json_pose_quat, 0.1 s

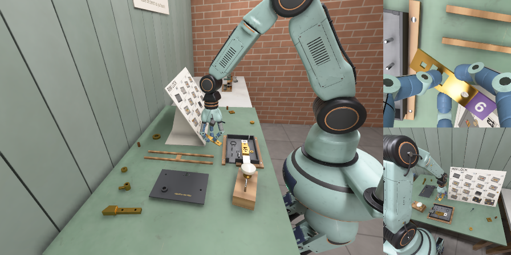R 390 -70 86, -2 7 -100, 94 -35 -4, 23, tips 0 -15 143, 19 7 146, -21 8 146. Base. Camera 317 599 524, 21 -85 -49, -98 -21 -6
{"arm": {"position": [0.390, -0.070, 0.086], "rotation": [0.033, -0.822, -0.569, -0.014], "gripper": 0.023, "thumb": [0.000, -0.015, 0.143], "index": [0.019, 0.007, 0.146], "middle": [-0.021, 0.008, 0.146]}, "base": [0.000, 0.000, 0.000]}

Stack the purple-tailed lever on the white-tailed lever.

{"arm": {"position": [0.349, -0.079, 0.088], "rotation": [0.067, -0.898, -0.434, -0.020], "gripper": 0.008, "thumb": [0.000, -0.016, 0.143], "index": [0.009, 0.005, 0.142], "middle": [-0.011, 0.006, 0.142]}}
